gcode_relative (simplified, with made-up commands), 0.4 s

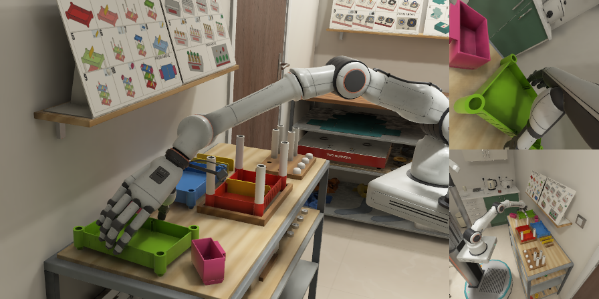R 463 783 58, 39 13 -91, -31 95 0, 136, tips 21 -30 167, 30 163 168, 6 164 169, -18 164 164, -40 160 136. Base. Camera -497 1471 667, 66 -68 -31, -71 -71 3

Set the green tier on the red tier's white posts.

G91 G1 X-0.4 Y-0.1 Z-15.6
